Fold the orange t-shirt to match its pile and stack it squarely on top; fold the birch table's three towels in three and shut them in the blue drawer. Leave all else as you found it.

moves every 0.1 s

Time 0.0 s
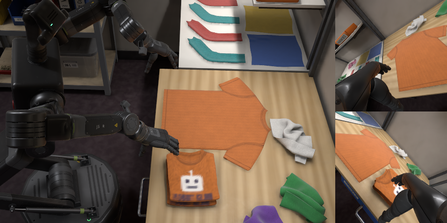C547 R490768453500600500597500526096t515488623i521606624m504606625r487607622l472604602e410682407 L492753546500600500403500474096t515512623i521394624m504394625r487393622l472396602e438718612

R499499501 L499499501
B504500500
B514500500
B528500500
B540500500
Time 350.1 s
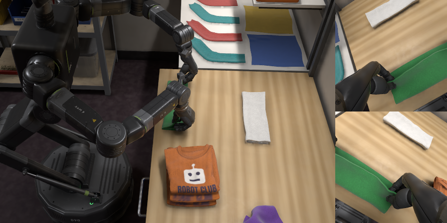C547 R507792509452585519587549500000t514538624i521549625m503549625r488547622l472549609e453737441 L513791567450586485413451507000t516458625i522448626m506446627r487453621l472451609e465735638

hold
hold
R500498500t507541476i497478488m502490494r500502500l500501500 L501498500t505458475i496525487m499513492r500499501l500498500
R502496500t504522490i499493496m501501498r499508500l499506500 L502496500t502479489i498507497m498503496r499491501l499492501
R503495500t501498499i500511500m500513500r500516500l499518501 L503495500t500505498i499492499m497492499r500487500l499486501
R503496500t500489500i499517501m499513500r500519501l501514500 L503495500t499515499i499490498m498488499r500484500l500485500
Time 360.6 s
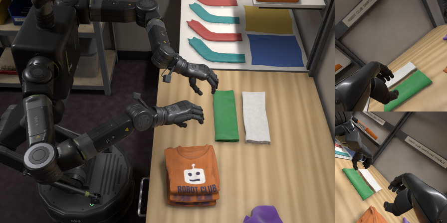C547 R518745468546586519579450535037t515521624i521572625m504573626r487573622l472575609e411724409 L537759516537593494408538513034t515478624i521428626m504429625r487428622l472426609e477725601

B527477473
B535470466
B540464460
B545459454
B547457451
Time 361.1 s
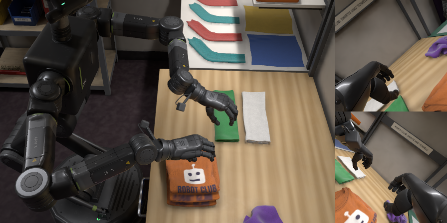C547 R526746428548587513584450523037t515521624i521572625m504573626r487573622l472575609e411725388 L551759473536593489411537526034t515478624i521428626m504429625r487428622l472426609e501725569

B547457450
B546457451
B544459454
B541463458
B535469464
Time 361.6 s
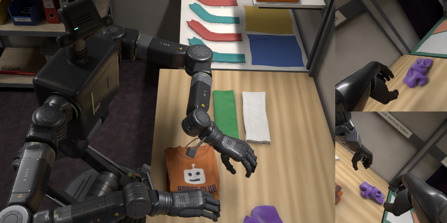C547 R525746381550587505586450508037t515521624i521572625m504573626r487573622l472575609e404724361 L558760421533593483417537541034t515478624i521428626m504429625r487428622l472426609e526725524

B527476472
B519484481
B509493491
hold
hold
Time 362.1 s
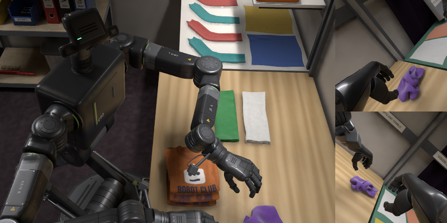C547 R523745369550586502586450504037t515521624i521572625m504573626r487573622l472575609e401724352 L558759408533593481419538545034t515478624i521428626m504429625r487428622l472426609e533725508

hold
hold
hold
hold
hold
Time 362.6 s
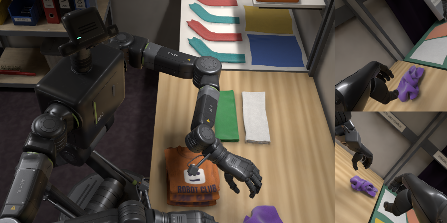C547 R524746369550587502587450504037t515521624i521572625m504573626r487573622l472575609e402724353 L558759407532593482419537545034t515478624i521428626m504429625r487428622l472426609e533725507

hold
hold
hold
L500500501
L499505501
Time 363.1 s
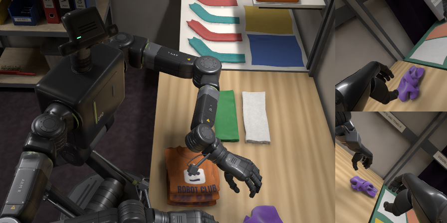C547 R523746369550587502586450504037t515521624i521572625m504573626r487573622l472575609e402724353 L558760408532593482419537545034t515478624i521428626m504429625r487428622l472426609e533725507

L499512501
L499521500499500499500
L499528500499500498500
L499532500499500498500
L500531500e497516498
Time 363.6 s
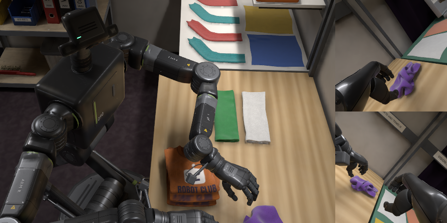C547 R523746369550587502587450504037t515521624i521572625m504573626r487573622l472575609e402724353 L558772407534592481420539545034t515478624i521428626m504429625r487428622l472426609e532732507

L500526500499501499500e497512498
L500518500
L499509501500500499500
hold
hold
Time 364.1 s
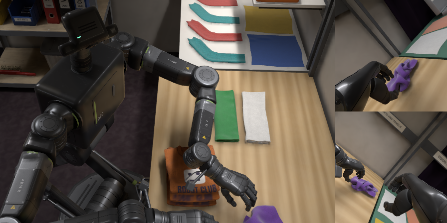C547 R523746369550587502586450504037t515521624i521572625m504573626r487573622l472575609e402724353 L558779407535591480420540545034t515478624i521428626m504429625r487428622l472426609e531736507

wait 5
R505502501500499499500t500501500i500499500m500499500r500496500l500496500 L500496502
R512506501500498497500t501511498i499494499m500496499 L500493503
R520512500501497496500t500502500i500498500m500497500r500497500l500498500 L500489505499500500500
R526516500501496494500t500507499i500496499m500497499l500499500 L500486506
R530521499501495493500t501520494i500489497m500493498 L499483508
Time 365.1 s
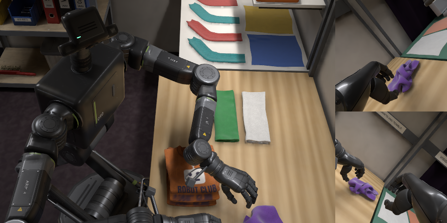C547 R531750369554584505584445507028t515526624i521569625m504569625r487569622l472571609e408727352 L558776408535591480420541545034t515478624i521428626m504429625r487428622l472426609e532735508

R533524499500494493500t500503500i500498500m500499500 L498482509
R533525499500494493500t501511497i500494499m500496499 L498481511
R534525499500494492500t499487503i500506502m500503501 L499480513500501500500e506487511
R533527498501495492500 L498479515501502501500
R533528498501495493500 L497478518501502501500
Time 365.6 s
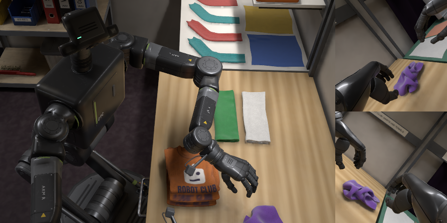C547 R549763368563576513575435514022t515530623i521566625m504567625r487569622l472571609e423740355 L557767413535591480421540546034t515478624i521428626m504429625r487428622l472426609e535729514

R531529499500495493500t500495501 L495479518501503502500
R529531500500495493500i500501500 L495481519501503502500
R525534501500496495500 L496484517501503501500
R521535501500498497500 L496487515500503501500
R517533503499499498500 L496491511
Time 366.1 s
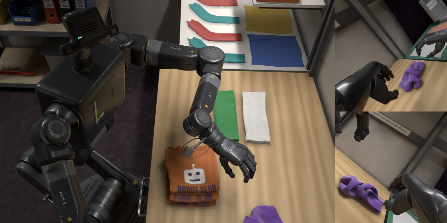C547 R563779368569570520568429518028t515525624i521568625m504568625r487569622l472571609e439763370 L555758421532592479422538550034t515478624i521428626m504429625r487428622l472426609e537725522

R513531504e521513521 L497493509500502500500
R510525504e517507516 L498496507
R506518503 L498497505500501500500
R503510502
hold
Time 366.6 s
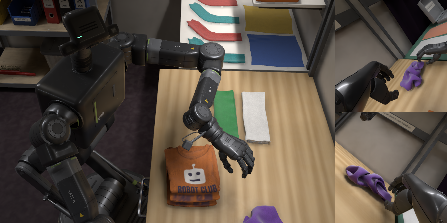C547 R568792369569569519567428519028t515525624i521568625m504568625r487569622l472571609e446767377 L554757424531593478423538552034t515478624i521428626m504429625r487428622l472426609e537724526

hold
L500499502
hold
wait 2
R499497502
hold
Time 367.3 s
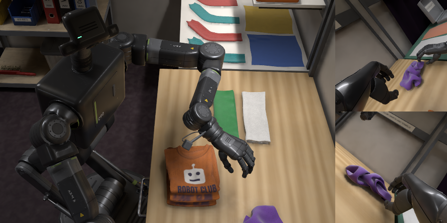C547 R568792369569569519567428519028t515525624i521568625m504568625r487569622l472571609e446767377 L555757424531593478423538552034t515478624i521428626m504429625r487428622l472426609e537724526

hold
hold
R501500501
R502502500
R504503500
R506503501500500500500
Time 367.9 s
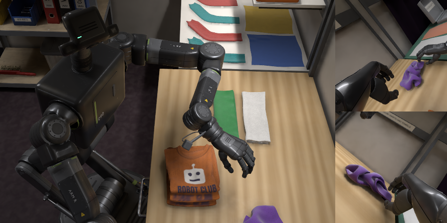C547 R568792369569569519567428519028t515525624i521568625m504568625r487569622l472571609e448767378 L555757424531593478423538552034t515478624i521428626m504429625r487428622l472426609e537724526

R509502502
R511501503
R510500504
R509499504
R507499503
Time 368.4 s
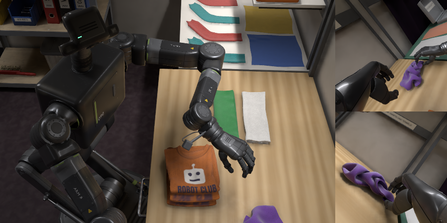C547 R573794370569569519567428519028t515526624i521568625m504568625r487569622l472571609e454765382 L555757424531593478423538552034t515478624i521428626m504429625r487428622l472426609e537724526

R505498503
hold
R500499501
hold
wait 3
R499497501t500504500i500495500m500496500r500494500l500495500
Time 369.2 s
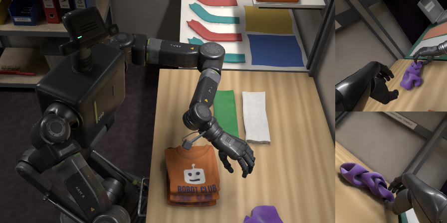C547 R575794370569569519567428519028t515526624i521568625m504568625r487569622l472571609e456765383 L555757424531593478423538552034t515478624i521428626m504429625r487428622l472426609e537724526

R498495501
R498494501i500495500m500495500r500494500l501495500
R497495500t500503500i500495500m500495500r500494500l501495500
R497496500t500503500i500495500r500494500l500495500
R497497500t499503500i500495500m500495500r500494499l500495500
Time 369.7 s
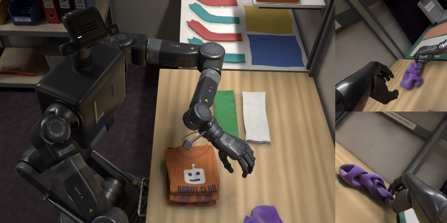C547 R574792370569570519567428519015t516531624i521560625m504561625r487559622l473563609e455765382 L555757424531593478423538552034t515478624i521428626m504429625r487428622l472426609e537724526

R498497501t499504500i500495500m500495500r500494499l500495500
Rt500504500i500495500m500495500r500494500l500495500
R499498501t500504500i500494500m500495500l500495500
Rt500504500i500494500m500495500r500495500l500495500
Rt500505500i500493499m500495500r500495500l500495500
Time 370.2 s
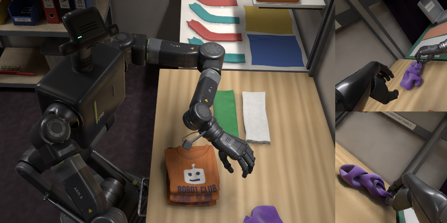C547 R574792370569569519567428519005t515534625i521554626m504555626r487551622l472555609e454765381 L555757424531593478423538552034t515478624i521428626m504429625r487428622l472426609e537724526

Rt500506500i500493498m500494499l500495500
Rt500503499m500493499l500496500
Rt501512497i499492498m500496498
Rt503530488i498483493m501492495
Rt506544477i497475488m501488493
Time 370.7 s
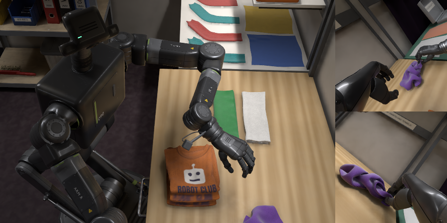C547 R574792369569569519567428519002t514534625i520551626m504552626r487547622l472549609e454765381 L555757424531593478423538552034t515478624i521428626m504429625r487428622l472426609e537724526

Rt507548472i498472486m501486492
hold
hold
hold
hold
hold
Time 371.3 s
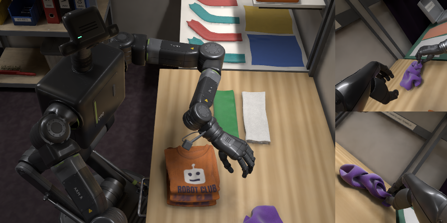C547 R574792369569569519567428519001t514535625i521551626m502551626r487547622l472549609e454765381 L555757424531593478423538552034t515478624i521428626m504429625r487428622l472426609e537724526

Re502504505
Re503506508
Re504507510
R499495502e504505509 L499498501500501500500
R500489504e501503505 L498497502500501499500
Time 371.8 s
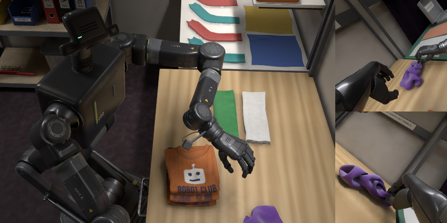C547 R574791370569569519567428519001t514536625i521551626m502551626r487547622l472549609e455768384 L554757424531593478424538552034t515478624i521428626m504429625r487428622l472426609e538724526

R501478505 L497496504499502498500
R502470506 L496495507498503498500
R503462508500501500500 L496494510498504498500
R503456510501503500500 L497492514498505497500e502496520
R501452510500505499500 L500491520497505496500
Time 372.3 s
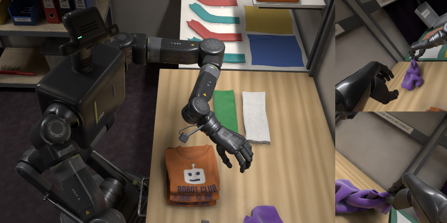C547 R575775373570570518568428517001t514536625i521551626m502551626r487547622l472549609e453765380 L553754428534590474429543556034t515478624i521428626m504429625r487428622l472426609e538724531

R500452511500507499500 L503489526497506496500
R500451511500508499500 L505489533496506496500
R500451512501509498500 L507488539496506496500
R500453512501509498500 L508489543496507496500e490497555
R501452513501509499500 L508489545496507496500
